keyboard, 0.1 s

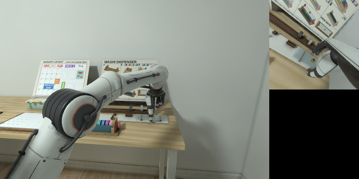R 93 352 774, 0 100 0, 11 0 99, 82, tips 21 16 176, 34 118 178, 9 120 178, -14 58 93, -31 55 84. Base. Camera 1169, 0 25 97, 100 1 0

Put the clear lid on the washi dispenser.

> f4 x5 thumb 0 3 0 index 0 -3 0 middle 0 -3 0
